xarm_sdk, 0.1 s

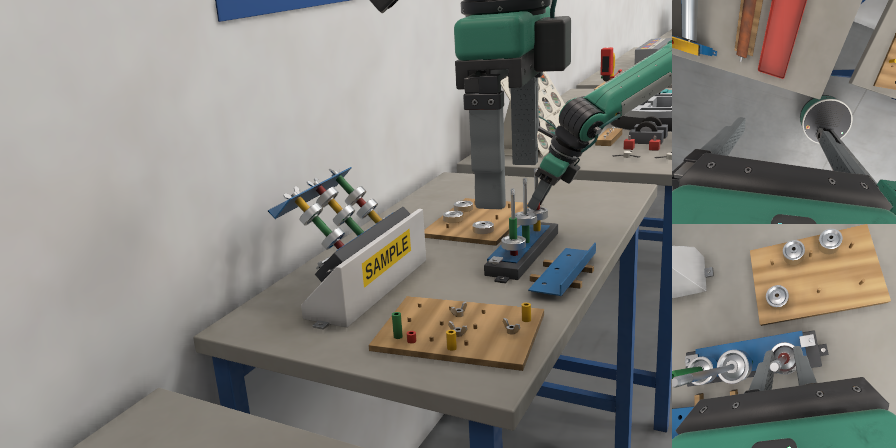R 565 -423 97, 46 -5 -88, -12 -99 0, 28. L 392 579 453, 0 0 -100, 0 -100 0, 110. Base. Camera 264 1134 611, 43 -84 -32, -90 -43 -10
right.set_servo_cartesian([565.4, -423.0, 96.5, -179.7, -27.8, -6.9])
right.set_gripper_position(216)
left.set_servo_cartesian([392.0, 579.0, 453.2, 180.0, 0.1, 0.0])
left.set_gripper_position(850)
base.move(0.0, 0.0, 0.0)

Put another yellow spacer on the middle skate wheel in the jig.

right.set_servo_cartesian([552.4, -421.1, 99.7, -179.8, -27.8, -6.9])
left.set_servo_cartesian([392.2, 578.9, 453.1, 180.0, 0.0, 0.0])
base.move(-0.2, 0.1, 0.0)
